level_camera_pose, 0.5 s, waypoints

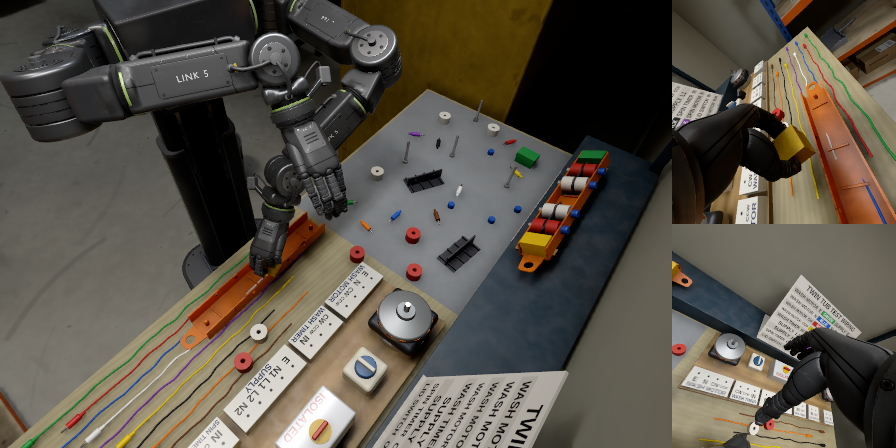R -17 506 461, 0 100 0, 57 0 -82, 81, tips 13 -10 103, 18 89 104, 3 90 105, -11 90 102, -24 88 86. L -142 774 494, 0 100 2, 39 -1 92, 30, tips 12 -17 104, 20 -60 105, 5 -60 105, -9 -36 47, -18 -35 42. Base. Camera 1748, 1 79 61, 100 -1 0
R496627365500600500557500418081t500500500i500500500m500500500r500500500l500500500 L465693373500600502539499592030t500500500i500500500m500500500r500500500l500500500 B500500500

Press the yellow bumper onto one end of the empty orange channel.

R495627365 L432701350500600500563500578015t503471490i498514496m499514495
